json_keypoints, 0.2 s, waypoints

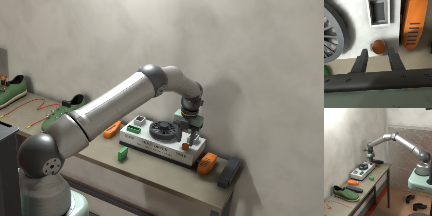R 704 -157 108, 0 0 -100, -1 -100 0, 41. Base. Camera -630 -595 975, 82 34 -46, 43 -90 10
{"arm": {"points": [704.1, -157.0, 228.1, 704.4, -126.3, 108.1, 703.9, -187.8, 108.1]}, "base": [0.0, 0.0, 0.000]}

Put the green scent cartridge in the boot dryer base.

{"arm": {"points": [675.0, -128.3, 242.3, 675.0, -97.5, 122.4, 674.7, -159.0, 122.3]}, "base": [0.0, 0.2, 0.000]}
